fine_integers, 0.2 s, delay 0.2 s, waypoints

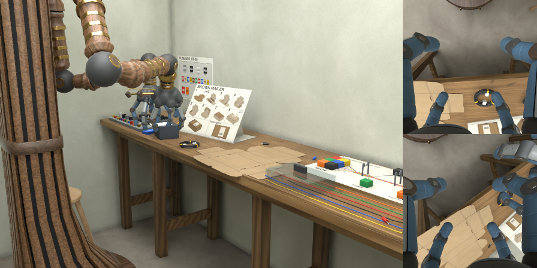R 411 -180 203, 16 42 -89, 90 31 31, 110, tips 0 -65 179, 64 0 179, 0 64 179, -64 0 179. L 424 -5 161, 0 0 -100, -69 73 -1, 139, tips 0 79 179, 79 0 179, 0 -79 179, -79 0 179. Base. Camera -440 -1875 594, 50 83 -23, 85 -52 -1
41083,-17965,20262,-16457,-24621,-6838,11012,0,-6528,17906,6444,2,17917,0,6444,17916,-6443,2,17916,42412,-531,16098,-11599,29167,-77,13878,0,7918,17930,7920,0,17891,2,-7920,17891,-7912,2,17892,0,0,0

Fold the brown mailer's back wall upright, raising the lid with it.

41157,-18113,20217,-16437,-24591,-6847,11010,0,-6509,17904,6488,3,17927,-1,6489,17926,-6491,2,17925,42474,-668,16073,-11638,29143,-20,13899,0,7921,17927,7952,0,17891,0,-7951,17891,-7949,1,17891,9764,-13767,19
